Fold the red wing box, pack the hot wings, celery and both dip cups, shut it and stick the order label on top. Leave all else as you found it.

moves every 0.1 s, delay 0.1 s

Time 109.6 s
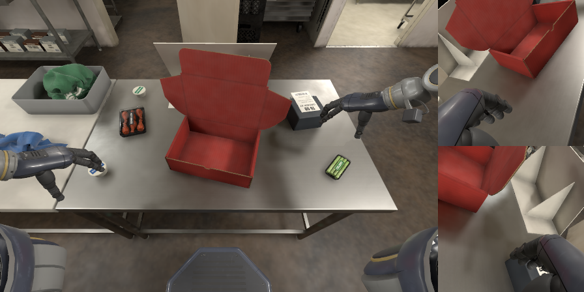C555 R598613350499600499419500558093t515493624i520600626m504600625r488601622l472601604e623577263 L411614303510599493436501423093t515507624i521399626m504400625r487399621l472400605e395605225 E500555

R520500510501494500500 L499501489498496500500e517517508
L499500495499499500500
R500499499500500499500
L500500499500500500500
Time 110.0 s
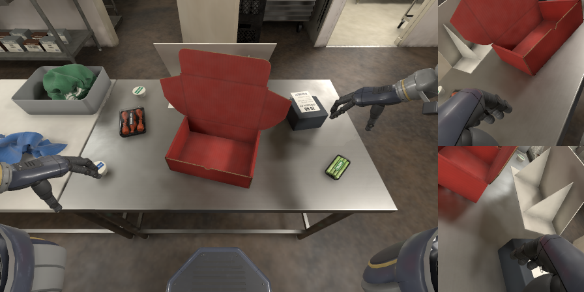C555 R606613355499600500413499550093t515493624i520600626m504600625r488601622l472601604e621574270 L411615299511599492442501419093t515507624i521399626m504399625r487399621l472400605e403614228 E500555

hold
hold
hold
R500499499
L498500500
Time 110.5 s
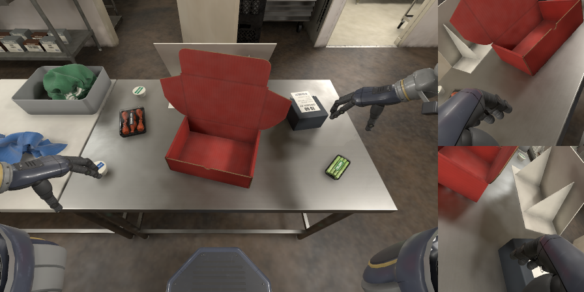C555 R607613355500600500413500550093t515493624i520600626m504600625r488601622l472601604e622574270 L411615299511599492442500419093t515507624i521399626m504399625r487399621l472400605e403614228 E500555

hold
hold
hold
B500502498
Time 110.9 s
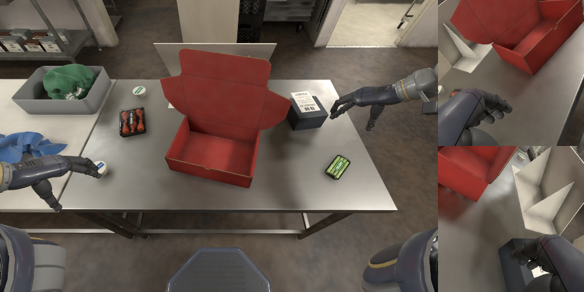C555 R607613355500600500414500550093t515493624i520600626m504600625r488601622l472601604e622574270 L411615299512599492442500419093t515507624i521399626m504399625r487399621l472400605e403613228 E500555

B501511487
B503526470
B505540455
B507549446
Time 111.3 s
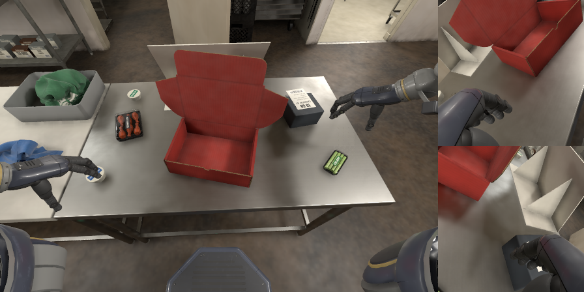C555 R606614355499600500414499550093t515493624i520600626m504600625r488601622l472601604e621574272 L410614299511599492442500419093t515507624i521399626m504399625r487399621l472400605e403613226 E500555

B508553442
B507550444
B506541453
B504527468
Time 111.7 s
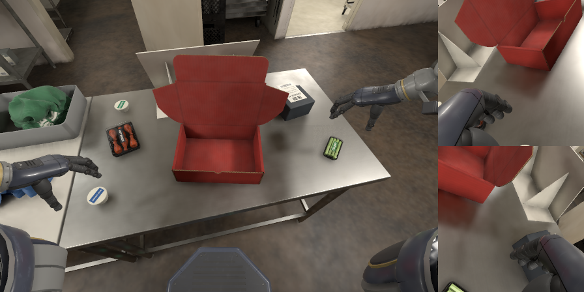C555 R607613355500600500414500550093t515493624i520600626m504600625r488601622l472601604e624574272 L411615299512599492442501419093t515507624i521399626m504399625r487399621l472400605e407613226 E500555

B501511486
hold
hold
hold
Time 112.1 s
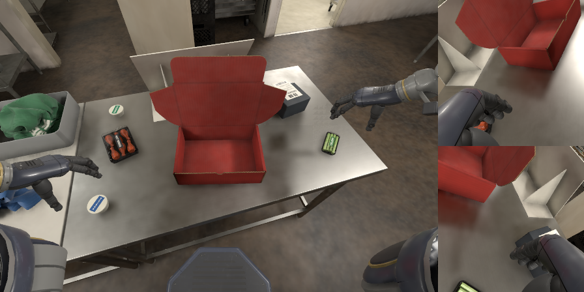C555 R607613355500600500414500550093t515493624i520600626m504600625r488601622l472601604e622574270 L411615299511599492442500419093t515507624i521399626m504399625r487399621l472400605e403613228 E500555

hold
hold
L499500499
hold
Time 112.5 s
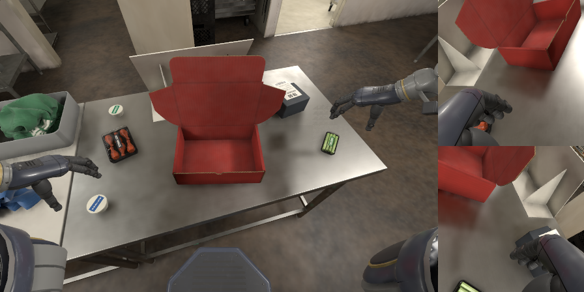C555 R607613355500600500414500550093t515493624i520600626m504600625r488601622l472601604e622574270 L411615299512599492442500419093t515507624i521399626m504399625r487399621l472400605e404613228 E500555

hold
hold
L499500499502506502500
L498500498504512505500
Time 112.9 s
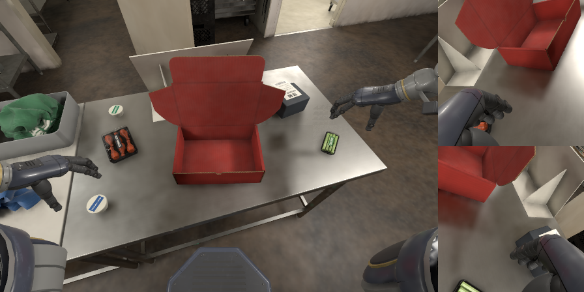C555 R607613355500600500414500550093t515493624i520600626m504600625r488601622l472601604e622574270 L411615299510599493439501421093t515507624i521399626m504399625r487399621l472400605e403613228 E500555

L498500498505514506500
L498502498505514505500
L499514498504511504500
L499527498502507503500e522517502
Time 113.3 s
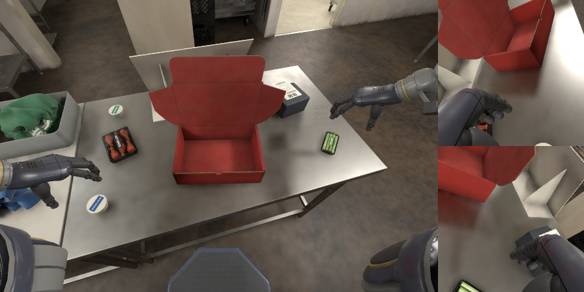C555 R607613355500600500414500550093t515493624i520600626m504600625r488601622l472601604e622574270 L410618299501600499424500435093t515507624i521399626m504399625r487399621l472400605e404614228 E500555

L499531499501503501500e531523508
L500528500e531521510
L500516499e519512506
hold
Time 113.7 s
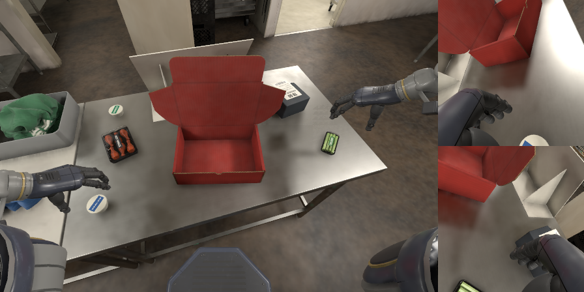C555 R607613355500600500414500550093t515493624i520600626m504600625r488601622l472601604e622574270 L410629299501600500422501437093t515507624i521399626m504399625r487399621l472400605e414621231 E500555

hold
L500500499
hold
L500504499t500495500i500505500m500505500r500505500l500504502
L499512499e513507505
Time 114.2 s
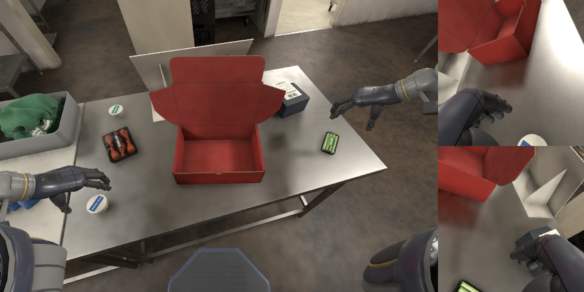C555 R607613355500600500414500550093t515493624i520600626m504600625r488601622l472601604e622574270 L410630299500600500423500437091t515506624i521401626m504400625r487400621l472400605e416622231 E500555

L499520499t500495500m500505500r500505500e522511508
L499524499t500496500i500504500m500505500r500505500l500504502e526511509
L499524499t500495500i500504500m500505500r500505500l501504502e524509508
L500520499i500504500m500505500r500505500l501504502e519507506
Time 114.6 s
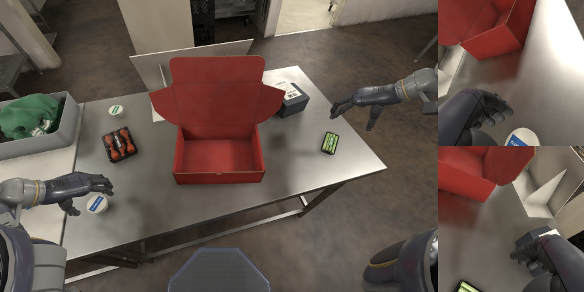C555 R607613355500600500414500550093t515493624i520600626m504600625r488601622l472601604e622574270 L409640299501600500422500437078t515500625i521407626m504407625r487407621l472406608e427627235 E500555

L500514499t500496500i500504500m500505500r500505500l500505502e513505505
L500509500t500496500i500504500m500505500r500505500l500505501e509503505
L500505500t500496500i500504500m500505500r500505500l500506501e505501503
Lt500496500i500504500m500505500r500505500e502500501
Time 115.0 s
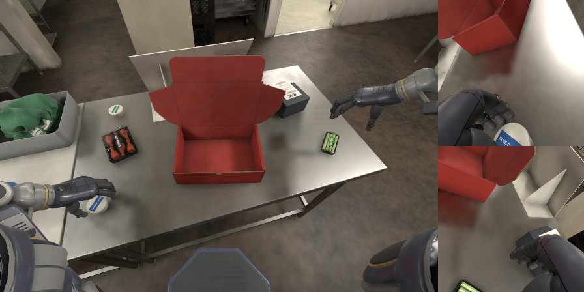C555 R607613355500600500414500550093t515493624i520600626m504600625r488601622l472601604e622574270 L410644299500600500423500437069t515496625i521411626m504413625r487412621l473412609e431628236 E500555

Lt500496500i500504500m500505500r500505500l500504500
Lt500496500i500504500m500505500r500505500l500504500
Lt500496500i500504500m500505500r500505500l500504500
Lt500496500i500504500m500505500r500505500l500504500
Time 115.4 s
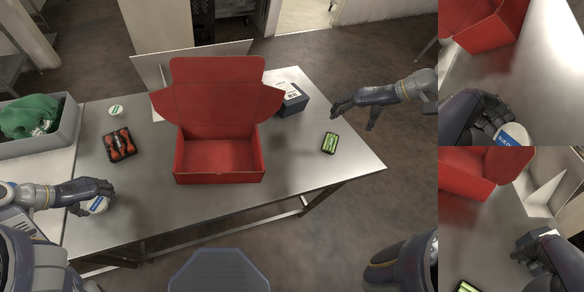C555 R607613355500600500414500550093t515493624i520600626m504600625r488601622l472601604e622574270 L410644299500600500423500437059t515491625i521416626m504419625r487418621l473418610e432629237 E500555

Lt500496500i500505500m500505500r500505500l500503500
Lt500496500i500505500m500505500r500505500l500503500
Lt500496500i500505500m500505500r500505500l500503500
Lt500501500i500505500m500501500r500505500l500504500
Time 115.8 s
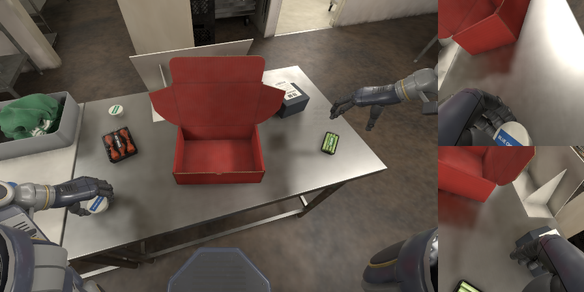C555 R607614355500600500414500550093t515493624i520600626m504600625r488601622l472601604e622574270 L410644299500600500423500437049t515487625i521422626m504424626r487425621l473422610e432629237 E500555

Lt500501500i500505500r500505500
Li500506500m500499500r500505500l500504500
Li500503500r500505500l500504500
Lt500493499m500502499r500501500
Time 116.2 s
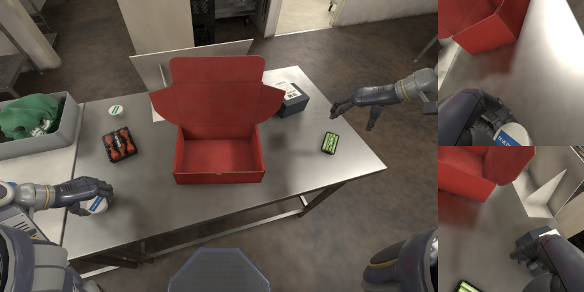C555 R607613355500600500414500550093t515493624i520600626m504600625r488601622l472601604e622574270 L410644299500600500423500437049t515489625i521427626m504424626r487431621l473426610e432629236 E500555

Lt500488499i500503499m500504499
Lt500485499i500505499
Lt500488499i500506498m500504499
Lt501488499i500508499m500506499r500502500l500502500
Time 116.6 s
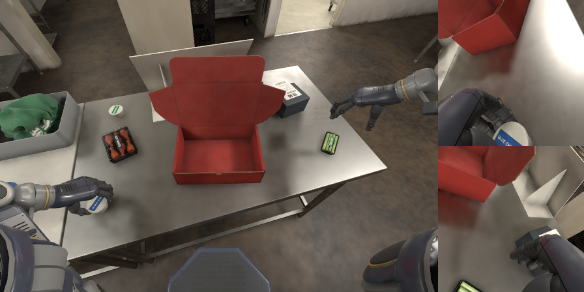C555 R607613355500600500414500550093t515493624i520600626m504600625r488601622l472601604e622574270 L410644299500600500423500437045t515485624i521426625m504424625r487430622l473428610e432629236 E500555

L499492499
L499480499
L500468499e473492496
L500460499r500502499e462486492
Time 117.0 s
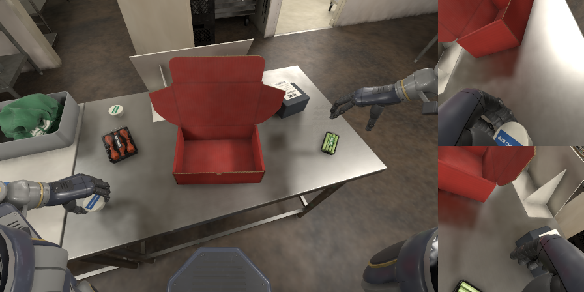C555 R607613355500600500414500550093t515493624i520600626m504600625r488601622l472601604e622574270 L410636299500600500423500437045t516485624i521427626m504425625r487432622l473430610e425627236 E500555

L501456500e457481493
L504455501500501500500e458479498
L515464505500503500500e469483505
L531479512500505499500e484492512
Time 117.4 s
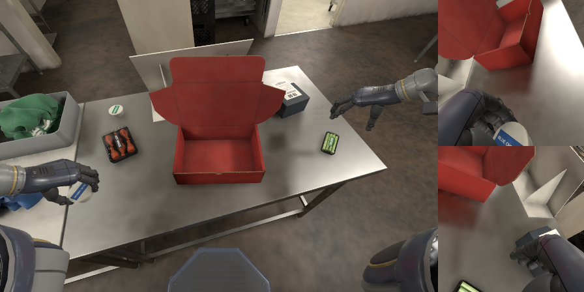C555 R607613355500600500414500550093t515493624i520600626m504600625r488601622l472601604e622574270 L411619299499600500422499438045t516485624i521427626m504425625r487432621l473430610e411620234 E500555

L542491517500506499500e493498516
L546497518501507500500e492497515
L546499518501507500500t499488499e486491513
L545499518500507499500e480486516
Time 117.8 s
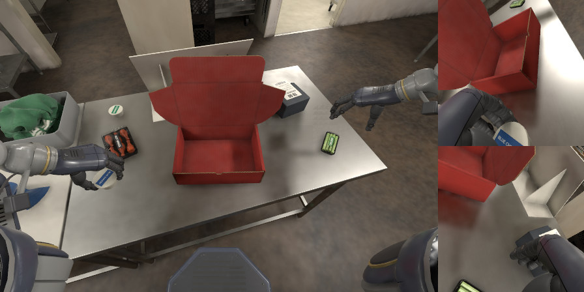C555 R607614355500600500414500550093t515493624i520600626m504600625r488601622l472601604e621574270 L430616307499600500416499446045t516485624i521427626m504425625r487432621l473430610e405617240 E500555

L545500518500507499500e482486524
L544500517501507499500e489490530
L544500517501506500500e496493535
L543500517501506500500e501493538
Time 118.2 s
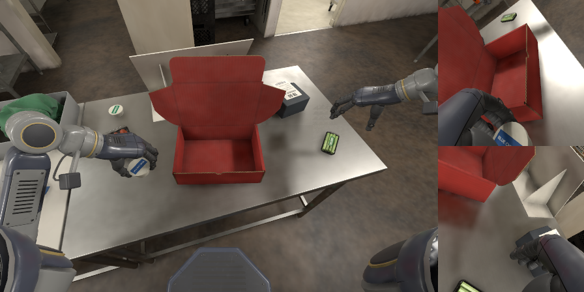C555 R607613355500600500414500550093t515493624i520600626m504600625r488601622l472601604e622574270 L453616316500600499410499456045t515486624i521427626m504425625r487432621l473430610e397610255 E500555

L542500517501506499500e504493539
L542500517501506499500e507492540
L541499517501506499500e512492541
L541499517501506500500e518495539
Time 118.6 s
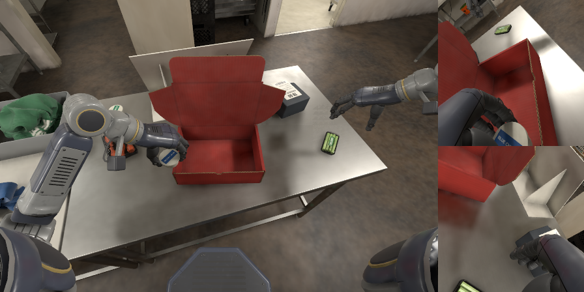C555 R607613355500600500414500550093t515493624i520600626m504600625r488601622l472601604e622574270 L470616322500600499407500464045t515486624i521427626m504425625r487432621l473430610e399608268 E500555

L538500516501506500500
L532500513501505499500
L521499509501503499500
L508499503
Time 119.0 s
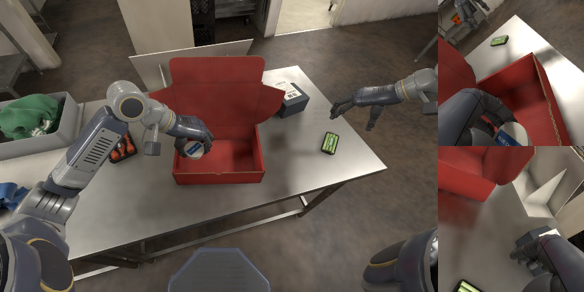C555 R607614355500600500414500550093t515493624i520600626m504600625r488601622l472601604e621574270 L485616329500600500404500472045t515486624i521427626m504425625r487432621l473430610e406605284 E500555

hold
hold
hold
hold
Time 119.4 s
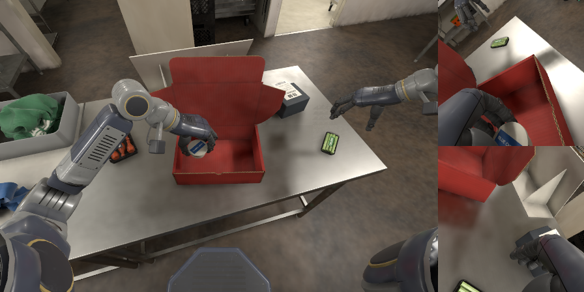C555 R607614355500600500414500550093t515493624i520600626m504600625r488601622l472601604e621574270 L486616329500600500404500472045t515486624i521427626m504425625r487432621l473430610e408604286 E500555

hold
hold
L498500499
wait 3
L500509499
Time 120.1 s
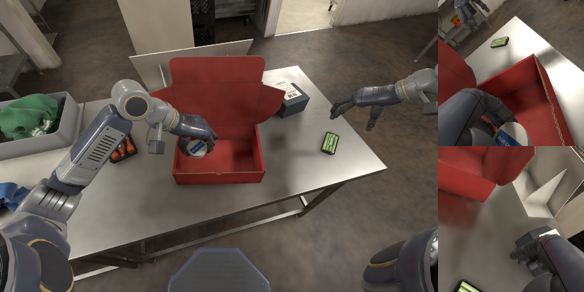C555 R607614355500600500414500550093t515493624i520600626m504600625r488601622l472601604e621574270 L486616329500600500404500472045t515486624i521427626m504425625r487432621l473430610e407604286 E500555

L501521498
L500530498i499508499m501505499r501500500
L500535498
L499536498e504515481
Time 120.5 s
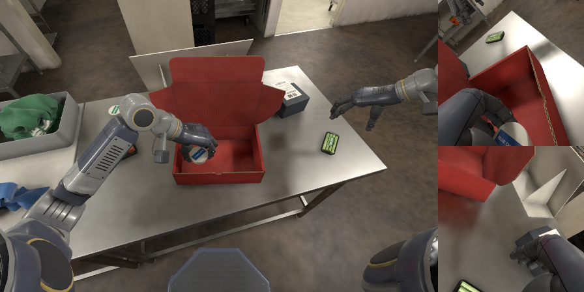C555 R607614355500600500414500550093t515493624i520600626m504600625r488601622l472601604e621574270 L487629329500600500404500472045t515486624i521427626m504425625r488432621l473430610e409611278 E500555

L499534499e503512483
L499526499
L499519499
L500514499
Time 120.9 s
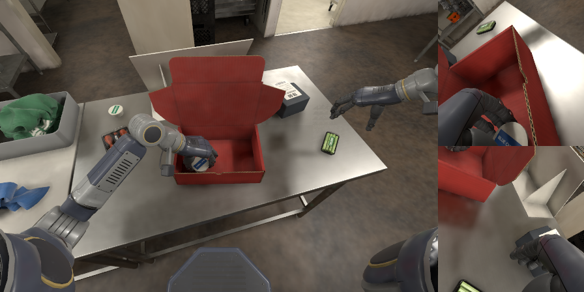C555 R607613355500600500414500550093t515493624i520600626m504600625r488601622l472601604e621574270 L487640329500600500404500473045t515486624i521427626m504425625r488431621l473430610e410615273 E500555

L499510499
L499505499
hold
hold
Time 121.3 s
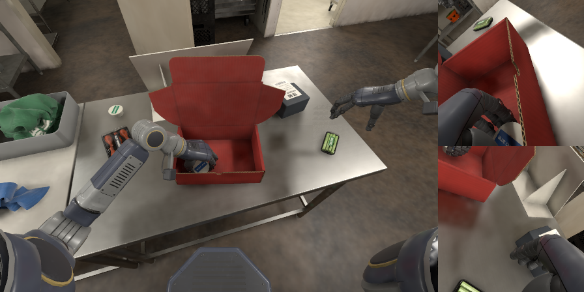C555 R607613355500600500414500550093t515493624i520600626m504600625r488601622l472601604e621574270 L487644329500600500404500472045t515486624i521427626m504425625r488431621l473430610e412616270 E500555

Lt501491499i499506499m500504499
Lt500497500i500502500m500501500
Lt500501500i500499500m500499500r500499500l500499500
Lt500502500i500498500m500498500r500497500l500497500
Lt500503500i500497500m500496500r500496500l500496500
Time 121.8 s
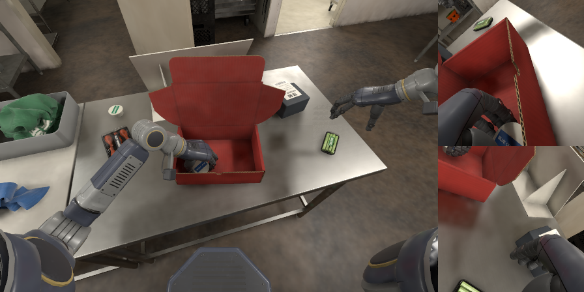C555 R607613355500600500414500550093t515493624i520600626m504600625r488601622l472601604e621574270 L486644329500600500404500472048t515488624i521426626m504424626r488431621l473430610e412616270 E500555

Lt500504500i500496500m500496500r500495500l500495500
Lt500509500i500487500m500489500r500484500l500483500
Lt500506500m500491500r500486500l501486500
Lt500502500i500492499r500488500
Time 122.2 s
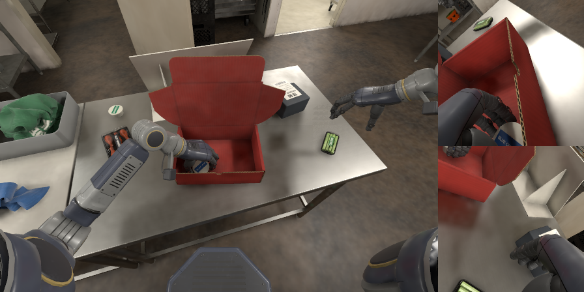C555 R607613355500600500414500550093t515493624i520600626m504600625r488601622l472601604e621574270 L486644329500600500404500472066t515495625i521414626m504415626r488417622l472414610e412616270 E500555

Ll500497499
hold
hold
Ll500499500
hold
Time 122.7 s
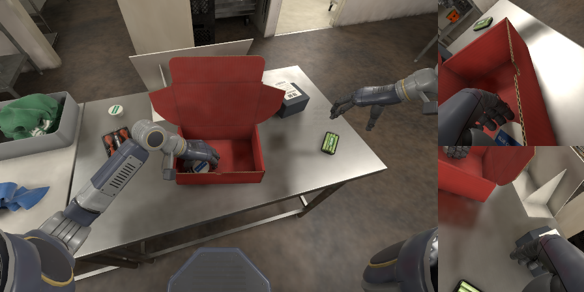C555 R607613355500600500414500550093t515493624i520600626m504600625r488601622l472601604e621574270 L486644329500600500404500472067t515494625i521412625m504413626r488412622l472411609e412616270 E500555

hold
L500498499
L500494499
L499483499
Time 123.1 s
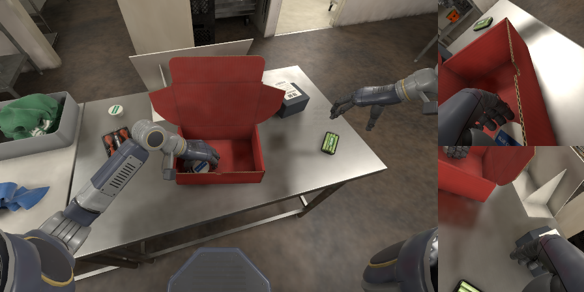C555 R607613355500600500414500550093t515493624i520600626m504600625r488601622l472601604e621574270 L487643329500600500404500472067t515494625i521412625m504413626r488412622l473410609e412616271 E500555

L499471499
L499461499
L499453499e492478527
L499451499e492475530
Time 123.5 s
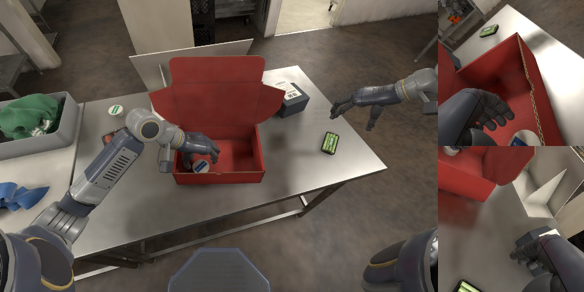C555 R607613355500600500414500550093t515493624i520600626m504600625r488601622l472601604e621574270 L487629329500600500404500472067t515494625i521412625m504413626r488412622l473410609e409610280 E500555

L499455499e495476527
L500473499
L500491499
hold
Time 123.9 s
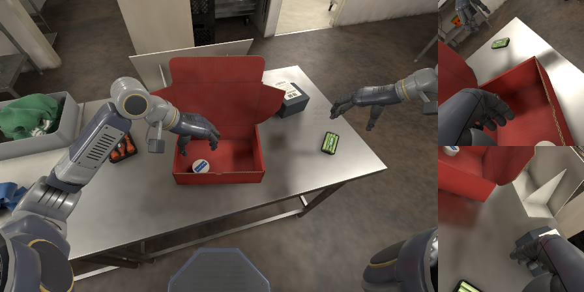C555 R607613355500600500414500550093t515493624i520600626m504600625r488601622l472601604e621574270 L487614329500600500404500472067t515494625i521412625m504413626r488412622l473410609e407603287 E500555

hold
L485500499500496500500t500504500i500496500m500496500r500496500l500496499
L470501499501492500500t500512500i500488500m500487500r500488500l500489495
L459501498502489501500t500513500i500490501m500487500
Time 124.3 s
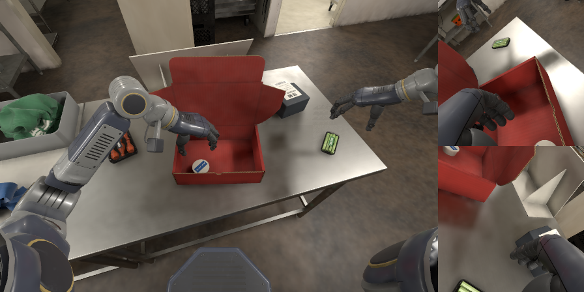C555 R606614355500600500414500550093t515493624i520600626m504600625r488601622l472601604e621574269 L482614329500600500405500468070t515496625i521410625m504411626r488410622l473409609e405605282 E500555

L451501498502486501500i500492500r500491500l500493497
L448501499502485501500i500497500l499495498e486507465
L449501500502486502500e488504467
L449501505501486502500e492503473
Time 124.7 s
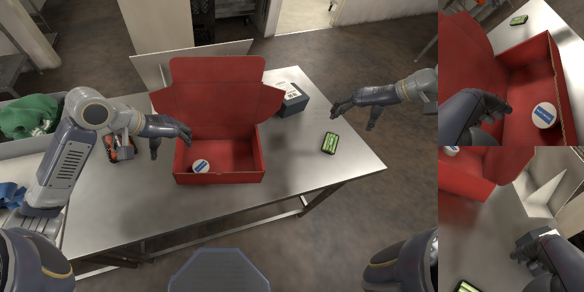C555 R607613355500600500414500550093t515493624i520600626m504600625r488601622l472601604e622574270 L461614329498600504414500449093t515508624i521400626m504399626r488399622l473401605e399609266 E500555

L450500511501486501500e493501480
L453500518501486502500e492497490
L456500525502487502500e492493499
L460500531502489502500
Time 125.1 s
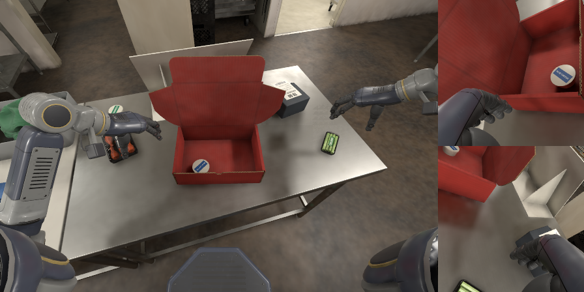C555 R607613355500600500414500550093t515493624i520600626m504600625r488601622l472601604e622574270 L442614334496600505425500434093t515508624i521399626m504399626r488399622l472400605e397609261 E500555

L464500536501490502500
L469500539501491501500
L471499541501491501500
L472499542501492502500
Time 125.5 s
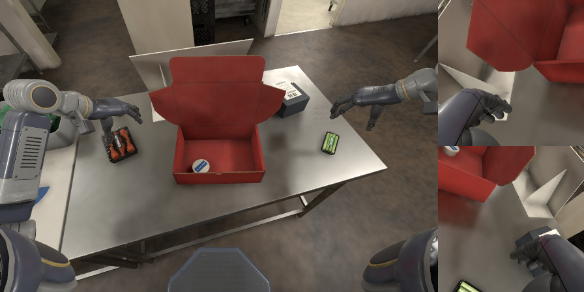C555 R607613355500600500414500550093t515493624i520600626m504600625r488601622l472601604e622574270 L426615350493600505437500423093t515508624i521399626m504399626r488399622l472400605e394603266 E500555

L472500543502492502500e497481524
L472499542502492501500e498480524
L472499542502492501500e501480526
L473500543502492501500
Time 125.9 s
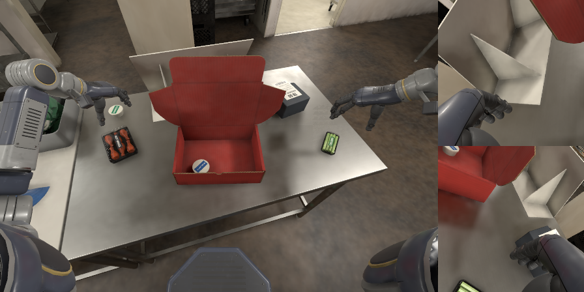C555 R607613355500600500414500550093t515493624i520600626m504600625r488601622l472601604e622574270 L411615372491599505448499414093t515508624i521399626m504399626r488399622l472400605e393593280 E500555

L473500542502491502500
L473500542502492502500
L474502540502492501500
L480514530501494501500
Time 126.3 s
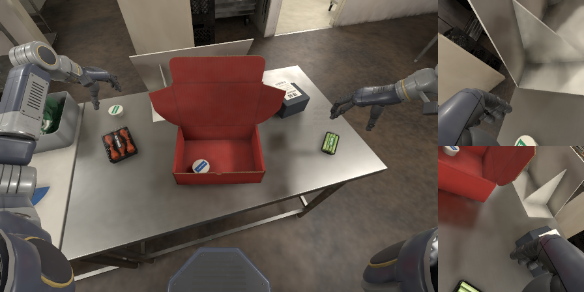C555 R607613355500600500414500550093t515493624i520600626m504600625r488601622l472601604e622574269 L400615389489599505458500409093t515508624i521399626m504399626r488399622l472400605e396586290 E500555

L488526518501497502500
L495531508501498501500
L499529501
L500517499
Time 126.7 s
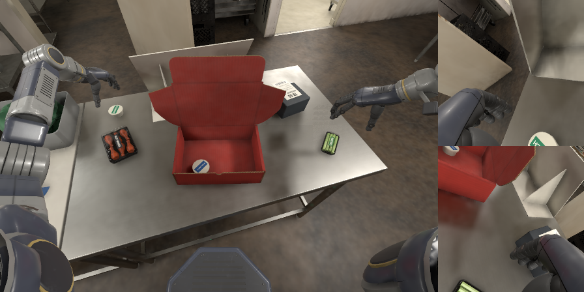C555 R607613354500600500414500550093t515493624i520600626m504600625r488601622l472601604e622574269 L394625398488599504464500407093t515508624i521399626m504399626r488399622l472400605e401583297 E500555

hold
hold
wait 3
L501499498
hold
